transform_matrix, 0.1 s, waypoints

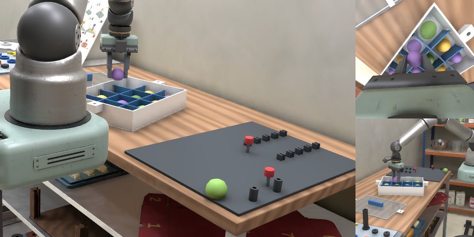R 514 425 97, 0 0 -100, 90 -44 0, 39. Base. Camera -456 -892 499, 65 69 -31, 74 -66 8
matrix: 0.440 0.898 -0.002 0.514 0.898 -0.440 -0.004 0.425 -0.005 0.001 -1.000 0.097; gripper: 0.039
base: 0.000 0.000 0.000

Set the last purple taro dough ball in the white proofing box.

matrix: 0.435 0.901 0.000 0.514 0.901 -0.435 0.001 0.428 0.000 0.000 -1.000 0.090; gripper: 0.038
